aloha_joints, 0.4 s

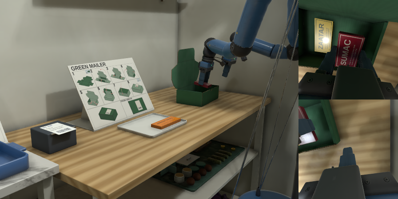R joints -3 -11 119 -1 -93 3, 416 -200 962, 26 0 -97, 0 -100 0, 0. L joints -38 21 75 -7 -88 42, 497 -80 926, 17 1 -98, 6 -100 0, 53. Torso joints 816. Base. Camera -331 1520 1255, 59 -77 -24, -79 -61 0
[-0.671, 0.361, 1.301, -0.121, -1.534, 0.727, 0.56, -0.056, -0.198, 2.076, -0.015, -1.617, 0.051, 0.00, 0.816, 0.000, 0.000, 0.000]

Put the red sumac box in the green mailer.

[-0.614, 0.508, 0.888, -0.015, -1.388, 0.676, 0.44, -0.058, -0.200, 2.078, -0.016, -1.617, 0.053, 0.00, 0.816, 0.000, 0.000, 0.000]
